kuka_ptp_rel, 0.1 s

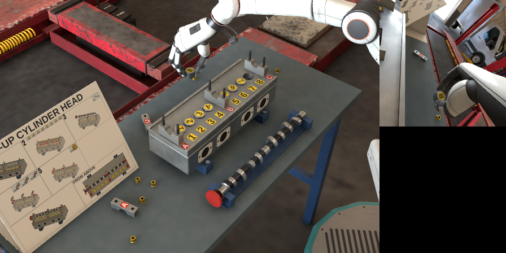R joints 30 43 63 14 51 -72, 784 -326 104, 4 -14 -99, 98 19 1, 26, tips 21 41 176, 34 88 178, 9 90 178, -14 59 81, -31 59 73. Torso joints 416. Base. Camera 691 1104 1178, 5 -73 -68, -100 -7 0

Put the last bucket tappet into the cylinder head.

PTP_REL {A1 -0.20, A2 -2.81, A3 2.57, A4 -1.62, A5 -0.35, A6 2.54}
GRIP(11.7)
SET_ring({ring_x 0.1, ring_y 1.4, ring_z -0.7})
